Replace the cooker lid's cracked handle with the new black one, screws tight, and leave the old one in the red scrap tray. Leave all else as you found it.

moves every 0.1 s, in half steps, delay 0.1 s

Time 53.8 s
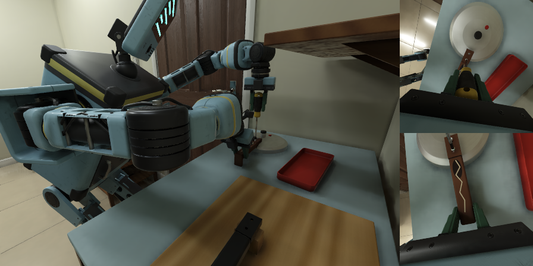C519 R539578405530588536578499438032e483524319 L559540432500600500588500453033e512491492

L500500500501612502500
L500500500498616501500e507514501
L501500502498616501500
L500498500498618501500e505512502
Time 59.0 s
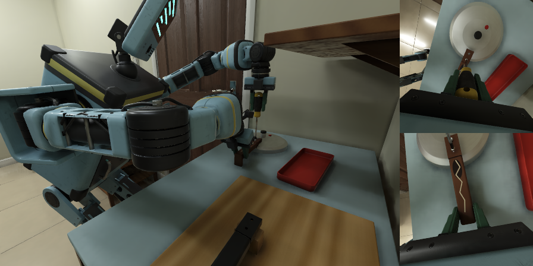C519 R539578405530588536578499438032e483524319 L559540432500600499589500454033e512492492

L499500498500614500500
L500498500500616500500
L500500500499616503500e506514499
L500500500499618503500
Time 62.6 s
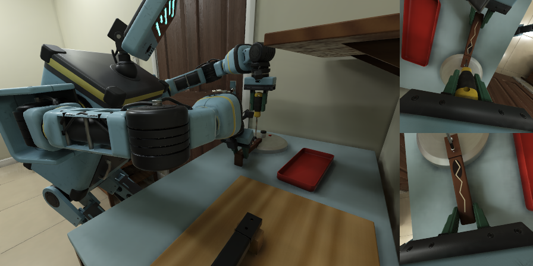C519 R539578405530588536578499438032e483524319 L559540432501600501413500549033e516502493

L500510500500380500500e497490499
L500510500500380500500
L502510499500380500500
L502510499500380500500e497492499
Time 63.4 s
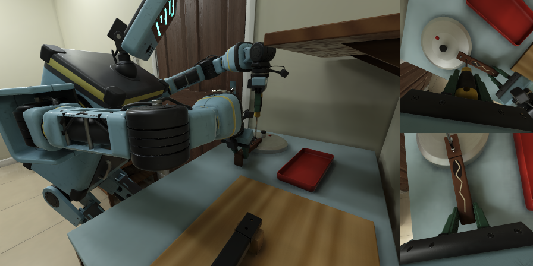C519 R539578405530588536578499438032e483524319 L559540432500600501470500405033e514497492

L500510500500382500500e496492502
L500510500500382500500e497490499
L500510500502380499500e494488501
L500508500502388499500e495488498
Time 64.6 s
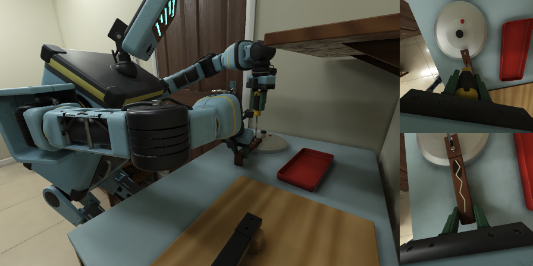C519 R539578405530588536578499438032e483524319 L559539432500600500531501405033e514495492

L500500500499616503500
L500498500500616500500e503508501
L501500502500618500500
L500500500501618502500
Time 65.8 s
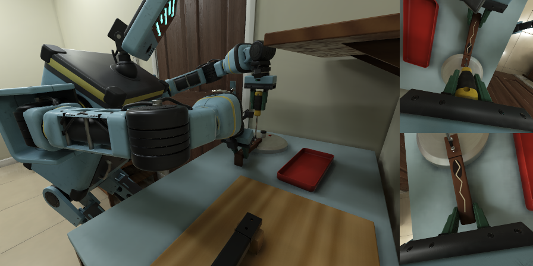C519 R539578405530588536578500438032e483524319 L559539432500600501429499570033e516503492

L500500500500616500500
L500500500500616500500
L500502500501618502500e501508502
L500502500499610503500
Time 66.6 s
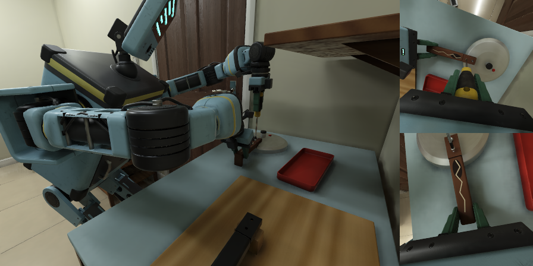C519 R539578405530588536578499438032e483524319 L559540432501600500558500582033e517507493

hold
L501510502500452500500e500494500
L501510502500404500500e500496500
L501510502500386500500e500496500
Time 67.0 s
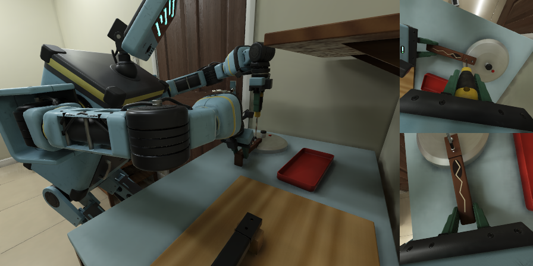C519 R539578405530588536578499438032e483524319 L559540432501600500547499589033e517506493

L500510500500384500500e501494497
L500510500502382499500e499494498
L500510500500382500500e499492498
L501510502500384500500
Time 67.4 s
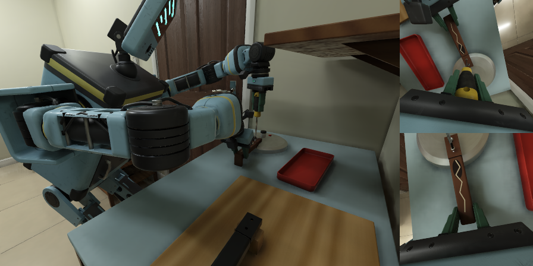C519 R539578405530588536578499438032e483524319 L559540432501600501464500593033e517504493

L502510499500384500500
L502510499500384500500e499494498
L500510500500384500500e498494501
L500510500500384500500e498494501
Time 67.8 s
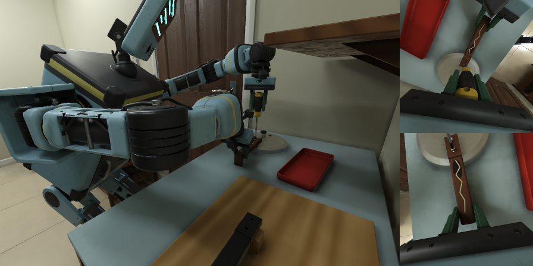C519 R539578405530588536578499438032e483524319 L559540432500600501406500533033e516502492

L500510500500382500500e496492502
L500510500500382500500e499492498
L500510500500384500500e498494501
L500510500500384500500e498494501
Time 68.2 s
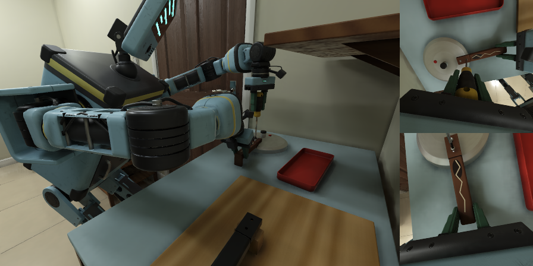C519 R539578405530588536578499438032e483524319 L559540432500600501409500459033e515500492

L500510500500384500500e496492502
L502510499500384500500e497492499
L502510499500384500500e497492499
L500510500502382499500e496492502
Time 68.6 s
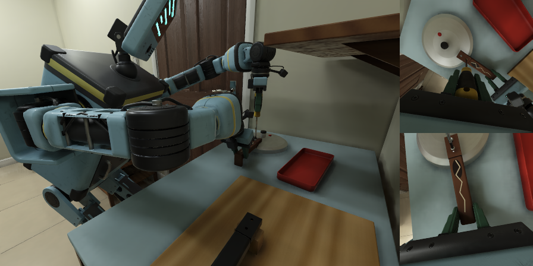C519 R539578405530588536578499438032e483524319 L559540432500600500471500404033e514498492

L500510500502382499500e495490503
L501510502500384500500e496490502
L501510502500384500500e496488500
L501510502502384499500e494488501
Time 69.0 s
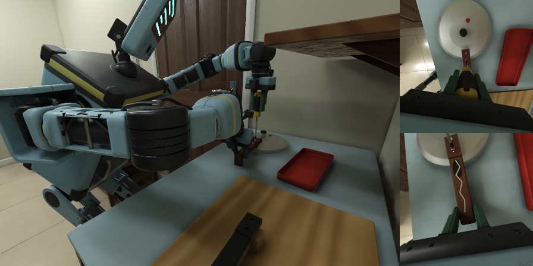C519 R539578405530588536578499438032e483524319 L559540432500600500562500422033e513495492

L500510500502384499500e495488498
L503510501502382499500e495488498
L503510501502390499500e496488496
L501510502502430499500e496492500
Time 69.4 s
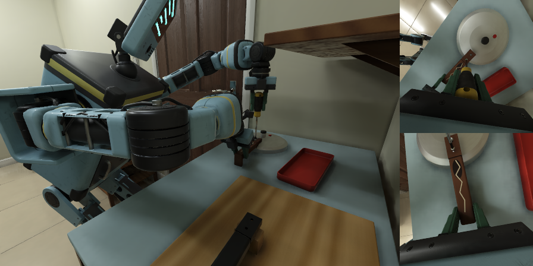C519 R539578405530588536578499438032e483524319 L559540432500600500600500496033e512492492

hold
hold
hold
L501500502500498500500
L504492503500506500500
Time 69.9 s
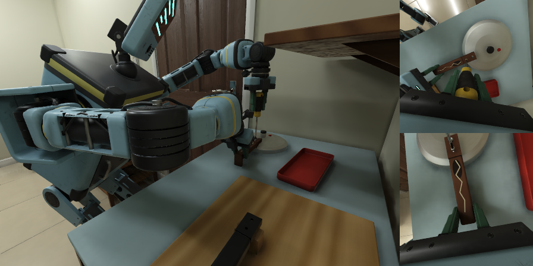C519 R539578405530588536578500438032e483524319 L559540432500600500597500526033e511491492

L502490504500546500500
L502494504500590500500
L502498504500610500500e504512504
L503498505498612501500
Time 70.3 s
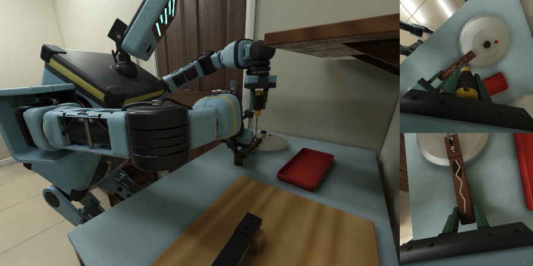C519 R539578405530588536578500438032e483524319 L560539432500600499600500492033e512492492

L500498504499614503500
L501502506501614502500e505514502
L502500504500614500500
L500500504498614501500e504510503
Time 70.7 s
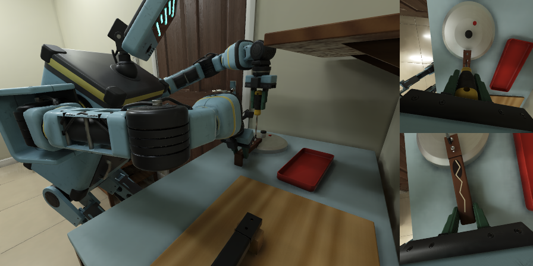C519 R539578405530588536578500438032e483524319 L560539433499600500559500419033e513495493

L501500506499614503500
L503500505501614502500
L502500504500614500500e504510500
L502500504500614500500
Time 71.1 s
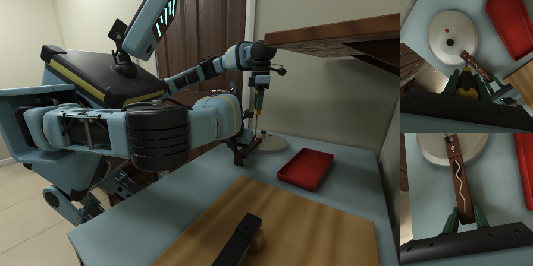C519 R539578405530588536578500438032e483524319 L560538434498600500488500401033e514498493

L501500506500614500500e502506504
L503500505499614503500
L503498505499614503500
L502500504500614500500e502508504
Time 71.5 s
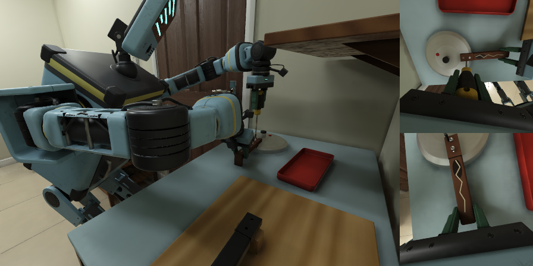C519 R539578405530588536578499438032e483524319 L561538435499600501411500454033e515500494

L501500506500614500500
L500498504500614500500
L502500504498614501500e502506504
L502500504498614501500
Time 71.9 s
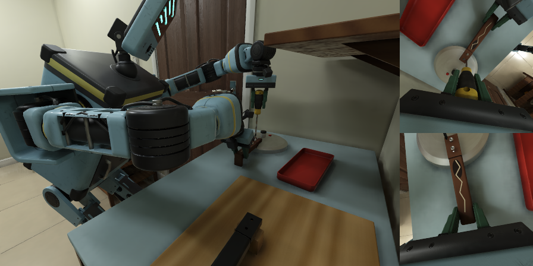C519 R539578405530588536578500438032e483524319 L561538437500600502407499537033e516503495

L503498505500614500500
L503500505500614500500e502508504
L502500504500614500500
L500500504500614500500e502504504
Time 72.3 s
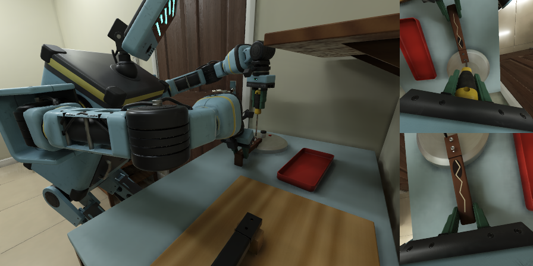C519 R539578405530588536578500438032e483524319 L562538438501600501467499595033e516504496

L502500504501614502500
L502498504499606503500
L501500502498566501500
L501500502500524500500
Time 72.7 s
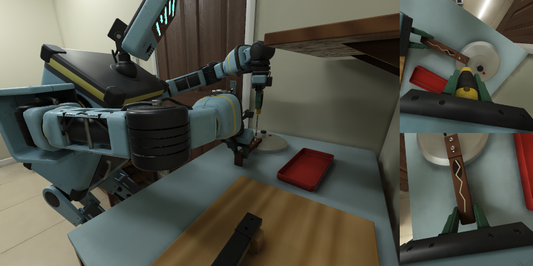C519 R539578405530588536578500438032e483524319 L562538438501600500548499587033e516506496

Le499494498
hold
hold
L504500494497500499500
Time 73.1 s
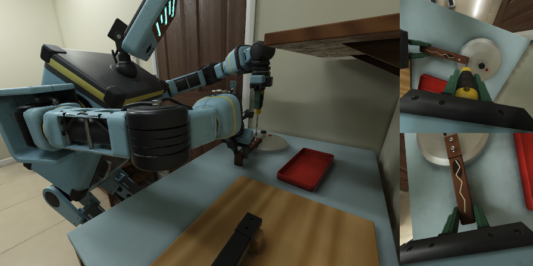C519 R539578405530588536578500438032e483524319 L562538439501600500557499582033e516506496

L508502489497502499500
L507508492
L503512496
L500514500
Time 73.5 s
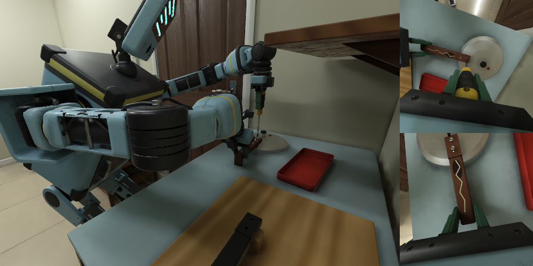C519 R539578405530588536578500438032e483524319 L563539437501600499558500581033e517507495

L500512500
L500508500
hold
hold
L500508500500450500500
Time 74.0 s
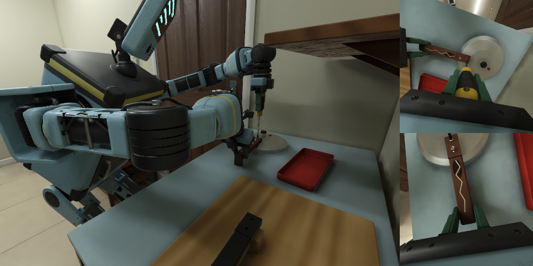C519 R539578405530588536578500438032e483524319 L563541437502600499558500581033e517507496

L500508500500402500500e498494501
L500508500500384500500e499492498
L500508500498382501500e501494497
L500508500498382501500e500498500
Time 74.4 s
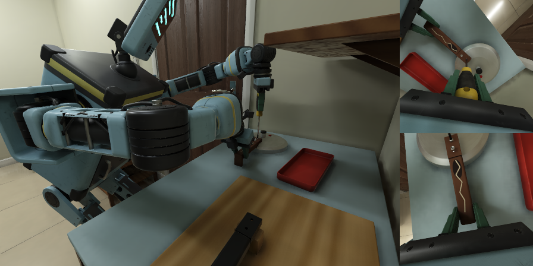C519 R539578405530588536578500438032e483524319 L563541437502600500505500600033e516506495

L500508500499380503500e499496498
L500508500501380502500e498492496
L500508500501382502500e498492496
L498506501501382502500
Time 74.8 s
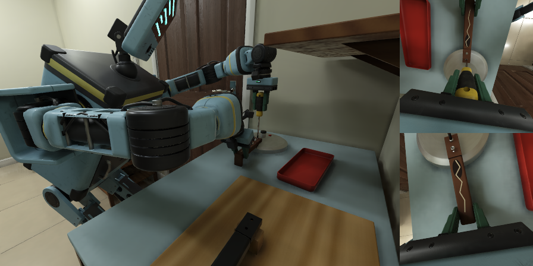C519 R539578405529588536578500438032e483524319 L563541437501600501425501566033e516504495

L498506501501382502500
L498506501499382503500e498494501
L498506501499382503500
L497506499501382502500
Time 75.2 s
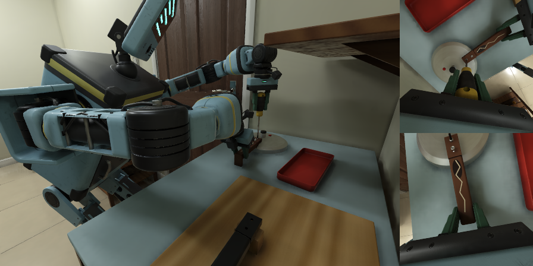C519 R539578405530588536578499438032e483524319 L563541437500600501401501484033e516503495

R500500500 L497506499501382502500e499496498
L499506498499382503500
L500506500499382503500e496488500
L499506498499382503500
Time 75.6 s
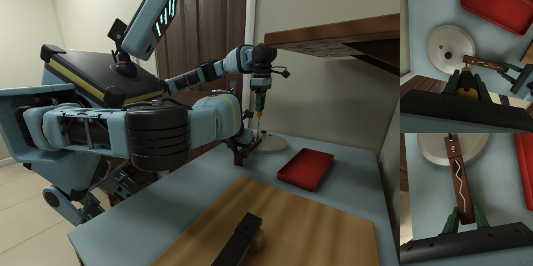C519 R539578405530588536578499438032e483524319 L563541437500600500450500414033e515502495

L497506499498382501500
L497506499498382501500e497492504
L500506500498382501500
L499506498499382503500e496488500
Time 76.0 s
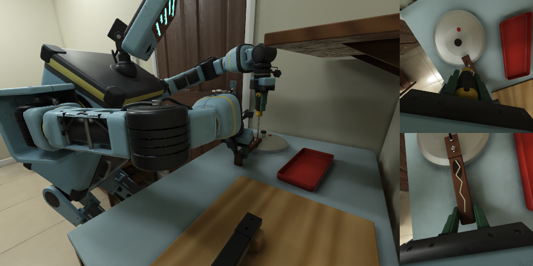C519 R539578405530588536578499438032e483524319 L563541437500600499535499406033e514499495

L499504498499390503500
L499496498498432501500
L499488498498484501500
L499488498498544501500
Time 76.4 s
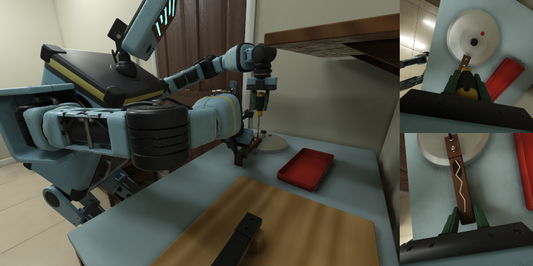C519 R539578405530588536578499438032e483524319 L563541437500600499589499453033e513497495

L500494500500592500500e503504496
L501500502502612499500
L500498500500616500500
L498500501501618502500e504512498
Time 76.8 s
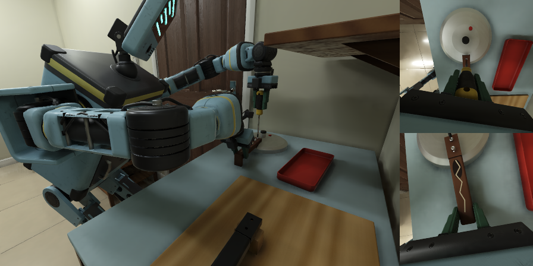C519 R539578405530588536578499438032e483524319 L563539437500600499551499414033e514498495

L499500503500618500500
L500500500500616500500e503504496
L500500500500616500500
L500498500500618500500
